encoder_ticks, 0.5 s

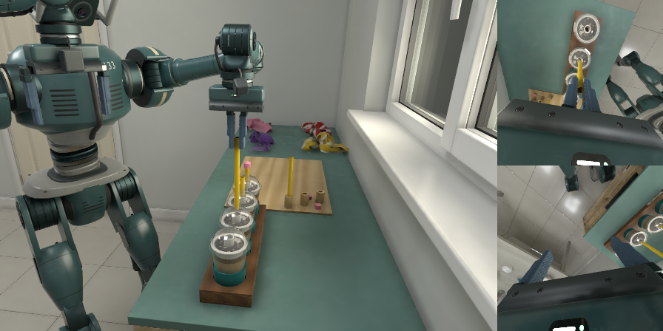R joints 123 38 -90 112 -58 99 -103, 350 -121 392, 0 0 -100, 0 100 0, 110. L joints 104 31 -90 83 -79 99 0, 510 148 312, 0 0 -100, -80 -60 0, 11. Torso joints 410. Base. Camera 1018 -344 530, -65 67 -36, 72 70 1
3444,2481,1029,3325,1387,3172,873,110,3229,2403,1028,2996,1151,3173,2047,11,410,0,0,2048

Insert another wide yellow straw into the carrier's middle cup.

3444,2481,1029,3325,1387,3172,873,110,3154,2419,998,3036,1095,3096,2061,0,410,0,0,2048
